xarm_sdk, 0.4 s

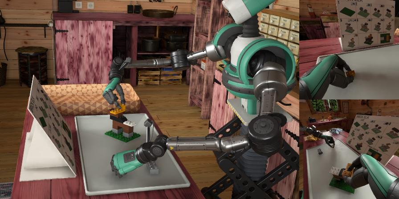R 547 -125 131, -44 42 -79, 70 72 0, 4, tips 16 31 124, 16 56 125, 6 45 63, -10 43 56, -22 42 50. L 546 249 25, 11 -60 -79, -98 -18 -1, 2, tips 15 -36 124, 16 -61 125, 6 -44 67, -9 -40 59, -21 -39 54. Base. Camera 556 1507 711, -8 -95 -32, -100 7 4
right.set_servo_cartesian([547.4, -125.2, 131.3, -179.9, -37.5, 135.8])
right.set_gripper_position(37)
right.move_thumb(15.6, 31.4, 124.4)
right.move_index(16.0, 56.1, 125.2)
right.move_middle(6.2, 45.1, 63.0)
right.move_ring(-10.0, 43.1, 55.5)
right.move_little(-21.9, 41.8, 50.5)
left.set_servo_cartesian([545.5, 248.6, 24.7, -179.6, -37.8, -80.1])
left.set_gripper_position(14)
left.move_thumb(14.6, -35.5, 123.7)
left.move_index(15.5, -60.6, 125.1)
left.move_middle(6.0, -43.6, 67.5)
left.move_ring(-9.4, -40.1, 59.5)
left.move_little(-20.8, -39.3, 54.1)
base.move(0.0, 0.0, 0.0)

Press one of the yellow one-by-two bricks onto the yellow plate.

right.set_servo_cartesian([546.0, -125.4, 124.1, -179.4, -37.5, 135.6])
right.set_gripper_position(0)
right.move_thumb(17.3, 55.3, 115.5)
right.move_index(19.4, 38.0, 117.7)
right.move_middle(6.2, 45.2, 62.9)
right.move_ring(-10.1, 43.4, 55.4)
right.move_little(-21.9, 41.8, 51.5)
left.set_servo_cartesian([546.1, 248.4, 24.0, -179.6, -37.8, -80.1])
left.set_gripper_position(0)
left.move_thumb(16.4, -50.0, 118.5)
left.move_index(18.3, -45.7, 119.5)
left.move_middle(6.1, -43.7, 64.0)
left.move_ring(-10.4, -41.1, 57.0)
left.move_little(-20.7, -39.8, 52.4)
base.move(0.1, 0.0, 0.0)
